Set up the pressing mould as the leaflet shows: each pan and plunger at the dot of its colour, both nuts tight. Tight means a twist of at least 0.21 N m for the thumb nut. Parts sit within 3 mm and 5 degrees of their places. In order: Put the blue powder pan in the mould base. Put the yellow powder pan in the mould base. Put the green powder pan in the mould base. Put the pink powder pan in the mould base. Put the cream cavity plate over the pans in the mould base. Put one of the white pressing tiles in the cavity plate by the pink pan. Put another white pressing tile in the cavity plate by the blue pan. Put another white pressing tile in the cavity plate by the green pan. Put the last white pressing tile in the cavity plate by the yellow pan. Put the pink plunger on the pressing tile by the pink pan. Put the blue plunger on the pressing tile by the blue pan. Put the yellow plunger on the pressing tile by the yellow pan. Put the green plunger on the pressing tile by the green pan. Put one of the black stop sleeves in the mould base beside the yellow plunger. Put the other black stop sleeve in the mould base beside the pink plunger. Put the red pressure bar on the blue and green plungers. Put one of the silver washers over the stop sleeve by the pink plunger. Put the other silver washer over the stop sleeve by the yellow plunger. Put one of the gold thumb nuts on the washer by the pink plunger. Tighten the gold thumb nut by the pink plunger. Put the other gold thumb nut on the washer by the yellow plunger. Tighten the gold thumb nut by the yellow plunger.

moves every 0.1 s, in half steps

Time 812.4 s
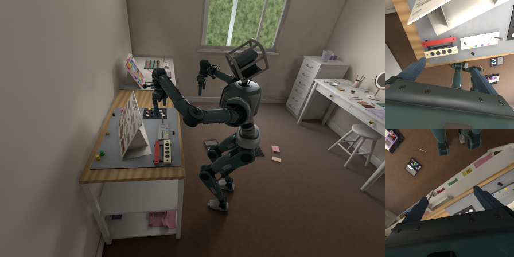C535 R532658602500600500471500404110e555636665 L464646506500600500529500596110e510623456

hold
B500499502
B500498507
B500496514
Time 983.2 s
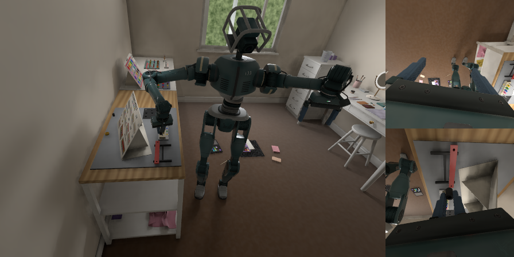C535 R467667482489594532406500465017e446609535 L641606433500600501401500514110e683583486

B438484500
B439484500
B442484501
B446486501
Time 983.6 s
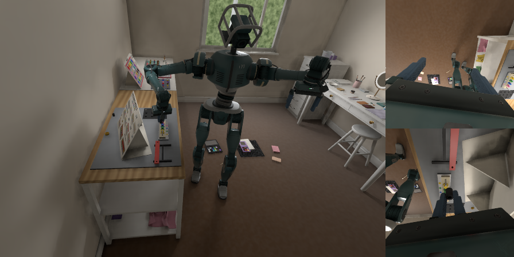C535 R463667510489594531406500465017e442609563 L638606461500600500401500514110e680583514

B453488500
B462490500
B472492500
B482495500
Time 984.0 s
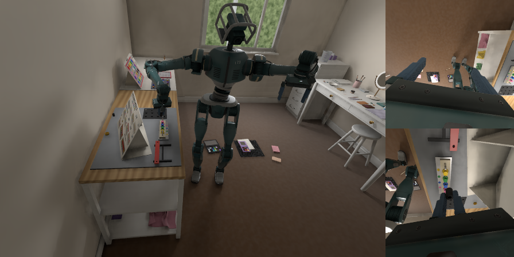C535 R461667529489594531406500465017e440609581 L636606480500600500401500514110e678583533

hold
hold
hold
hold
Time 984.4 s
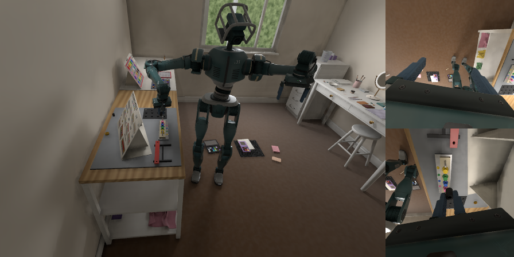C535 R461667529489594532406500465017e440609583 L636606480500600501401500514110e678583534

hold
hold
hold
hold
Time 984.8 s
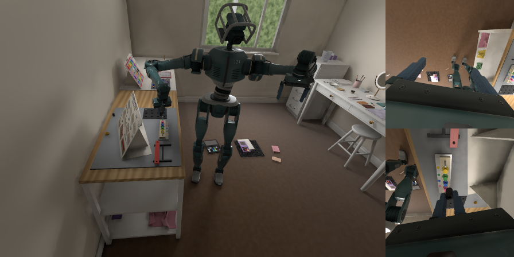C535 R461667530489594532406500465017e440609583 L636606481500600500401500514110e678583534

R500508500e500508500 L500508500e500508500
R500524500e500524500 L500524500e500524500
R500540500e500538500 L500540500e500538500
R500548500e500544500 L500548500e502546500
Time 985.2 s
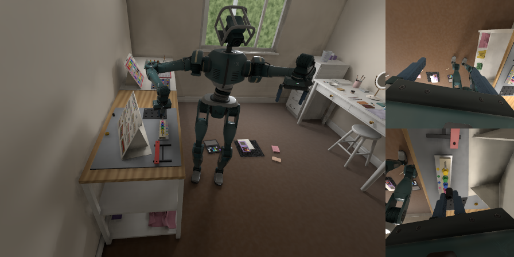C535 R461672530489594532406500465017e440614583 L636611481500600500401500514110e678588535

R500548500e500542500 L500548500e502544502
R500546500e500542500 L500546500e502542502
R500542500e500542500 L500540500e500542500
R500538500e500540500 L500538500e500540500
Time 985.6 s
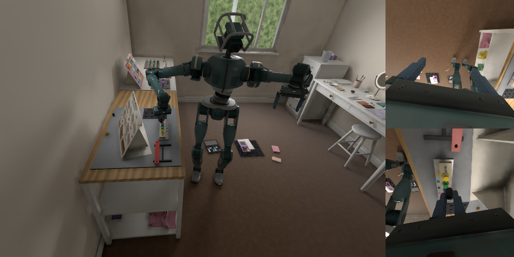C535 R461681530489594532406500465017e440623583 L636621481500600500401500514110e678598535

R500530500e500536500 L500532500e498536498
R500514500e500524500 Le496522498
L500502500
hold
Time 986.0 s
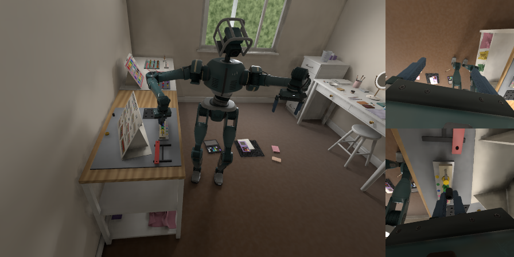C535 R461686530489594532406500465017e440629583 L636626481500600500401500514110e678603534

hold
hold
R504512496
R507522493
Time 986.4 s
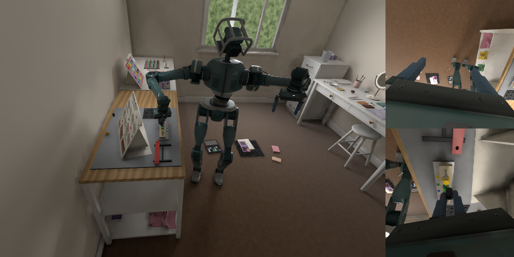C535 R461687530489594532406500465017e440629582 L636626481500600500401500514110e678603534

R507522493
R506518495
R502510498
R500504500
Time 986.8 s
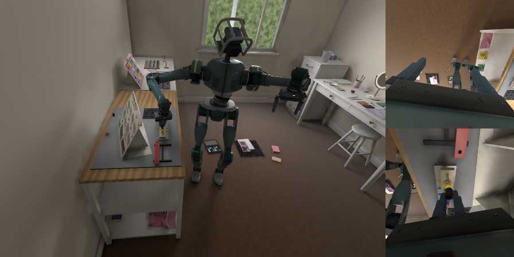C535 R463691529489594532406500465017e441630581 L636626481500600500401500514110e678603534

hold
hold
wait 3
R500510500
R500520500
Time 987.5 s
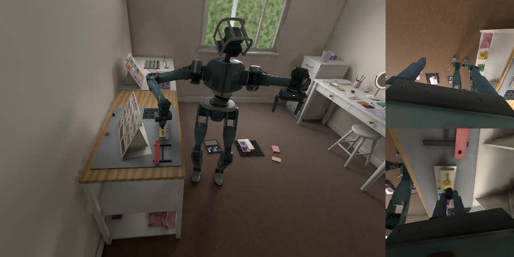C535 R463692529489594532406500465017e441631581 L636626481500600500401500514110e678603534

R500522500
R500516500
R500508500
hold
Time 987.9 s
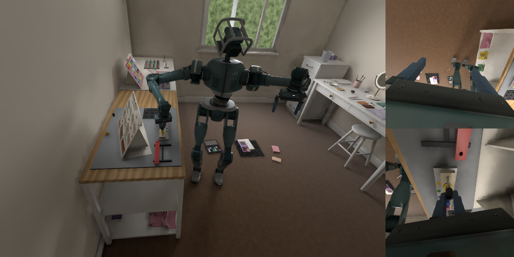C535 R463695529489594532406500465017e441632581 L636626481500600500401500514110e678603534

hold
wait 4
R500504498
R500508498500498498500
R500510500
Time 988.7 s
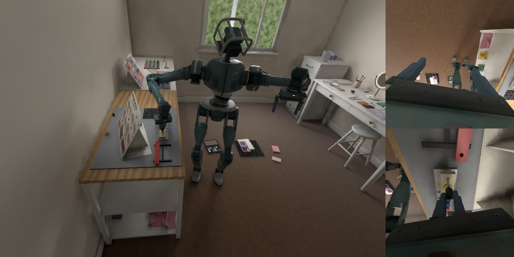C535 R463697528489594531407501464017e441632580 L636626481500600500401500514110e678603534

R500510500
R500510500
R500510500
R500508500
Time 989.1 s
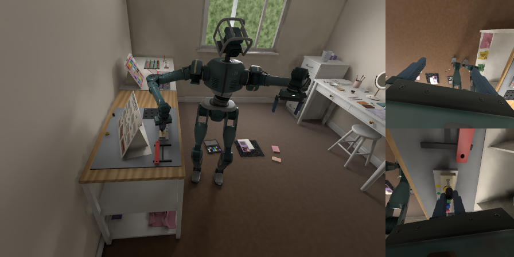C535 R463699528489594531407501464017e442633580 L636626481500600500401500514110e678603534

hold
hold
hold
R500516500
R500534500
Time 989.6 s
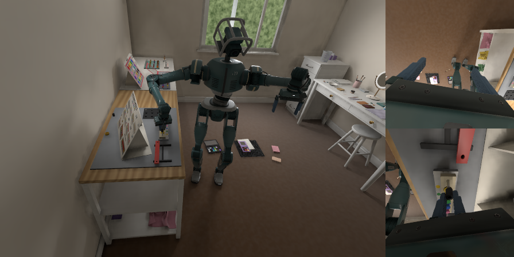C535 R463700528489594531407501464017e442633580 L636626481500600500401500514110e678603534

R500540502
R500538500
R500528500
R502516500500500500515
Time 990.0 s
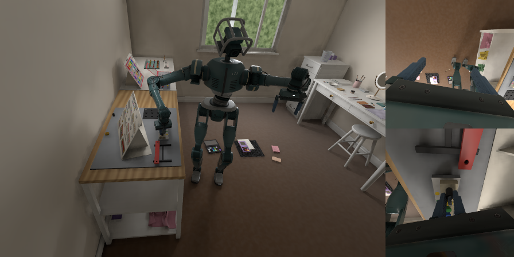C535 R463708529489594532407501464017e443636579 L636626481500600500401500514110e678603534

R500506500500500500509
R500502500
hold
R500496500
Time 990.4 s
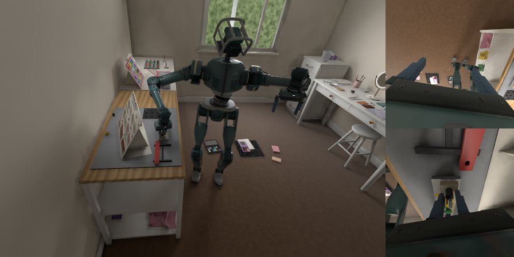C535 R463709529489594532407501464026e443636579 L636626481500600500401500514110e678603534

R500482500
R496464504500502502500
R484448524494506505500
R468446547489512509505
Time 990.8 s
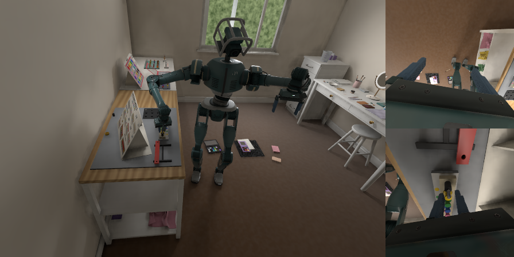C535 R461702531488595530406499466026e441633583 L636626481500600500401500514110e678603534

R455464571485518511500
R448484581483522514500
R444496586481522514500
R444500586479522514500
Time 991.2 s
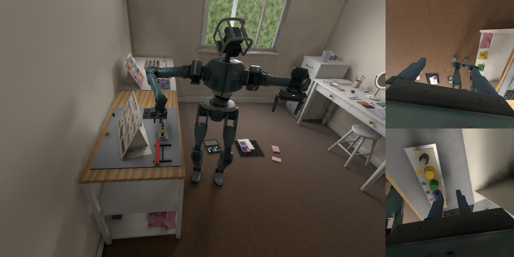C535 R450697548482596520403486482031e436625606 L636626481500600500401499514110e678603534

R444500588479524512500
R444500588479524512500
R444500586479522510500e530450608
R444500586479522510500e540454605
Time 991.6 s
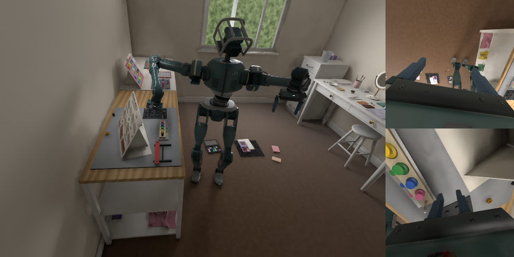C535 R437697567475597507403475503031e440613631 L636626481500600500401499514110e678603534

R446500588477524510500e550454598
R444500588477524508500e557456593
R442498584473526509500
R437498578471528509500
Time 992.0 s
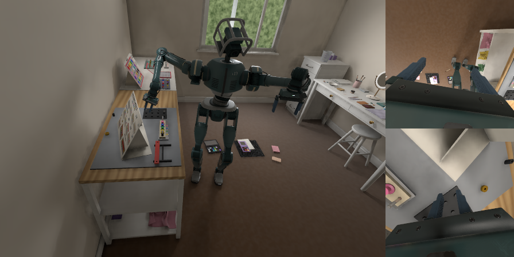C535 R425697586469595494408471526031e453603651 L636626481500600500401500514110e678603534

R431498575475524506500
R422498568478518506500
R410500551480516504500e518504520
R401500532478518504500
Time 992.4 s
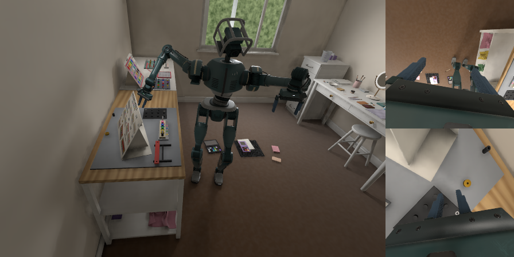C535 R408697601463591483415474546031e461601660 L636626481500600500401499514110e678603534

R395498512474522504500
R393498498472522503500
R392498488472522503500e472546483
R392498482472522503500e470564481
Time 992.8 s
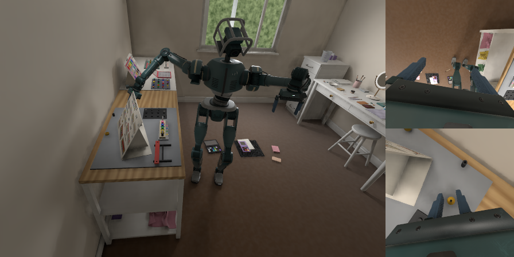C535 R387696602458586473423482562031e457608658 L636626481500600500401500514110e678603534

R393502478472520501500e467570471
R397512478474518500500e466574461 Le500502500
R414538480478516500500 L500500500
R434558484482512500500
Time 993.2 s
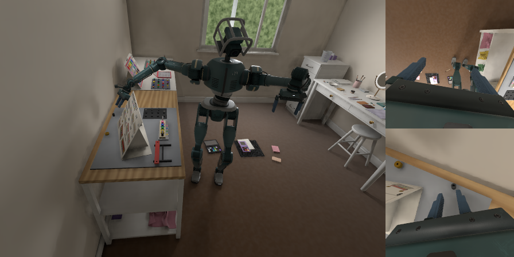C535 R362700598452579462435497576031e449625650 L636626481500600500401500514110e678603534

R463556490490506501500
R487542493
R500524496
R502508498500500500500
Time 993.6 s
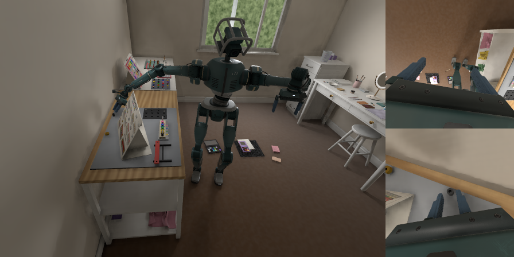C535 R356709597450577459437500578031e447634644 L636626481500600500401500514110e678603534

hold
hold
hold
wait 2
R498502500500508500500
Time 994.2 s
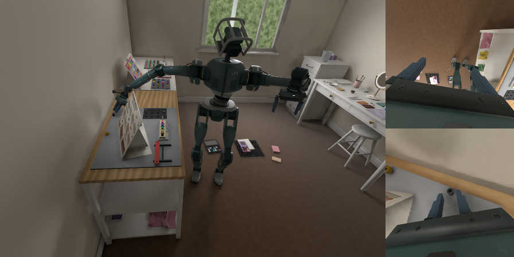C535 R356709597450577460438501578031e447634644 L636626481500600500401500514110e678603534

R498504498502516498500
R500504496502520498500
R498504496500522500500
R496504496500524500500
